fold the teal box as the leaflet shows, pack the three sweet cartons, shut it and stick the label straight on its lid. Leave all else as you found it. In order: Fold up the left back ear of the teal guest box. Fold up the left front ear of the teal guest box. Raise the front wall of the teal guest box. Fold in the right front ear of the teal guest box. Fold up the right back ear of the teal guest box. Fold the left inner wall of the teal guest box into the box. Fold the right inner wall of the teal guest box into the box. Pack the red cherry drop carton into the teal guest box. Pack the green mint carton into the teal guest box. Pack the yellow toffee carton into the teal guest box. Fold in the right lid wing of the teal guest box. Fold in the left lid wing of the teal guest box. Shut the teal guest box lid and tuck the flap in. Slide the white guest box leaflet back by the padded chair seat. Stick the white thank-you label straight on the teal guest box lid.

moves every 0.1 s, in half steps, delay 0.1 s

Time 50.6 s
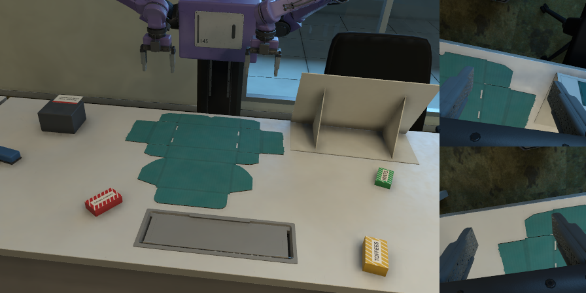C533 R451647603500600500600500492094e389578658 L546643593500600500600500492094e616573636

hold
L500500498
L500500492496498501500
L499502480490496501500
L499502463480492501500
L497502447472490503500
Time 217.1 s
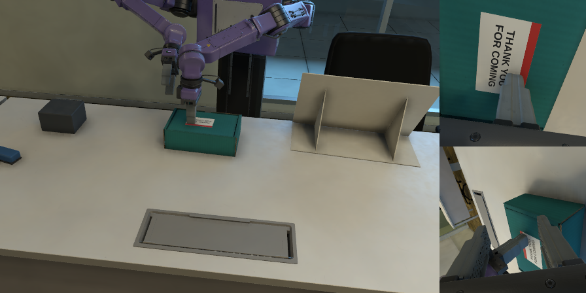C533 R463648564495561421509579560060e404581652 L485667541499600497485496401000e552593591

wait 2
R500502498
hold
L504498499
L506472499
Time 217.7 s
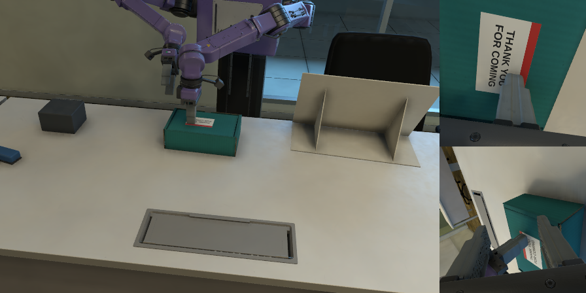C533 R463648564495561421509579561060e404581652 L485667541500600497485496401000e552593591

L521444503500500500530
L545422507e561432489
L568416516500500500540e585422487
L583418516502500500530
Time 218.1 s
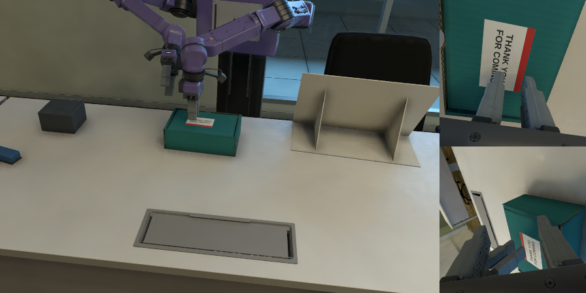C533 R463648563495562421509579561060e404581653 L488659542500600496485496401030e557586590

L571434513
L546462509
hold
hold
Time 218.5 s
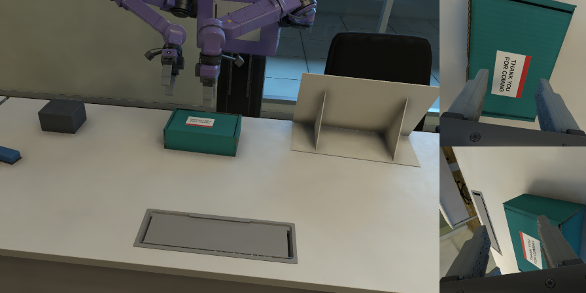C533 R463648563495562421509579561060e404581653 L501647544499600497485497401060e571575589

L500500500
L500500500500500500500
hold
hold
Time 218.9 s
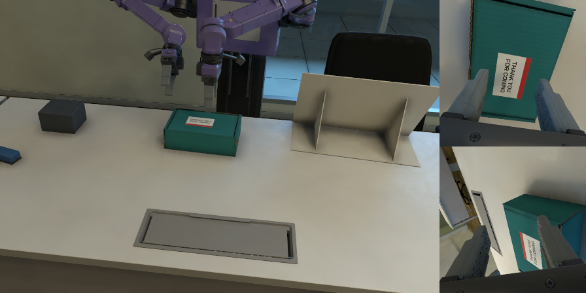C533 R463648563495562421509579561060e404581653 L501647544500600497485497401060e571575589

hold
hold
hold
hold
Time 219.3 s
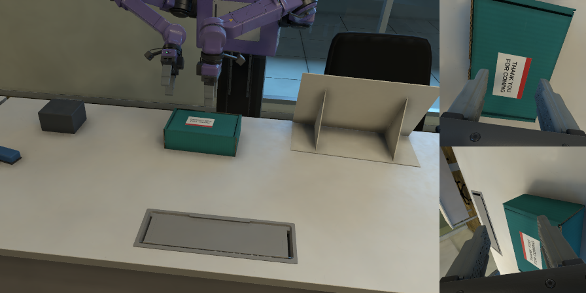C533 R463648564495562421509579561060e404581653 L501647544500600497485497401060e571575589

hold
hold
hold
hold
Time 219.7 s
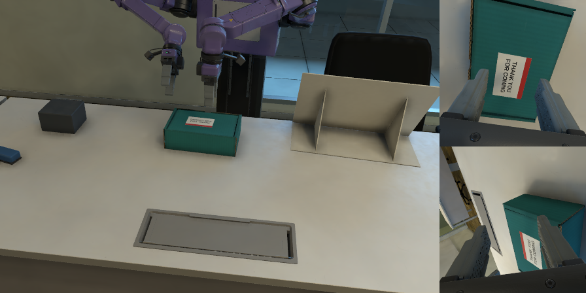C533 R463648564495562421509579561060e404581653 L501647544500600497485497401060e571575589

done
